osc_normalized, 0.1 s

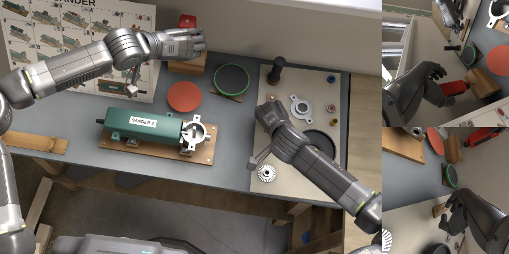R 543 -250 37, 28 -31 -91, 75 66 0, 8, tips 17 30 107, 18 63 108, 6 43 74, -10 40 66, -22 39 60. L 654 20 200, 71 0 -71, 0 100 0, 64, tips 15 -7 124, 21 -86 125, 4 -87 125, -12 -87 122, -28 -88 109. Base. Camera 72 -94 1143, 36 5 -93, 16 -99 0

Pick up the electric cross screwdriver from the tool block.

[0.000, 0.000, 0.000, 0.000, 0.000, 0.000, 0.83, 0.000, 0.000, 0.000, 0.000, 0.000, 0.000, 0.000, 0.000, 0.000, 0.000, 0.000, 0.000, 0.000, 0.000, 0.000, 0.032, -0.002, -0.031, 0.000, 0.000, 0.000, -0.33, 0.000, 0.000, 0.000, 0.000, 0.000, 0.000, 0.000, 0.000, 0.000, 0.000, 0.000, 0.000, 0.000, 0.000, 0.000, 0.000, 0.000, 0.000]
